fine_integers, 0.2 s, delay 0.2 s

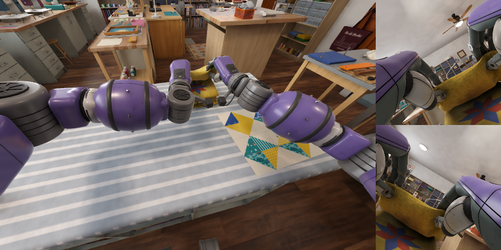R 654 -171 118, 77 21 -61, 60 10 79, 0, tips 12 47 120, 19 61 125, 4 62 126, -12 55 122. L 648 -69 118, 79 -11 -61, -61 3 -79, 0, tips 19 -45 122, 22 -62 126, 4 -58 126, -13 -52 122. Base. Head -9 49. Camera 187 -12 361, 65 -10 -75, -15 -99 0
65375,-17130,11801,15296,18843,9729,0,1235,4707,12006,1851,6137,12533,380,6172,12616,-1241,5512,12203,64804,-6885,11811,-16214,17742,-9154,0,1932,-4526,12160,2241,-6183,12647,380,-5838,12575,-1278,-5151,12202,0,0,0,-1514,8514

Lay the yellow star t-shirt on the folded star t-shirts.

63504,-17124,10136,15460,19000,9578,0,2040,7499,10311,2001,3619,11405,416,4731,11906,-1214,5523,12137,62877,-6695,10178,-16347,17893,-8977,0,2060,-7685,10186,1934,-3357,11347,474,-4444,11851,-1279,-5192,12204,1,2,0,-1484,8490
